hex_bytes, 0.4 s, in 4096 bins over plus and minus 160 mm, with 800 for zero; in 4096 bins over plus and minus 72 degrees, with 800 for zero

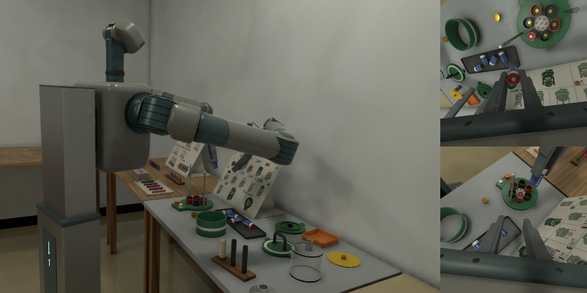R 93 357 1582, -56 79 25, 40 -1 91, 40. L -14 347 1683, 22 93 -30, -23 35 91, 25. Base. Camera 1348, 1 16 99, 100 -4 0

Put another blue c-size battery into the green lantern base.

71D79D9D48C56F36A8B04A2AAE8AA26E38968E9FFF800800800
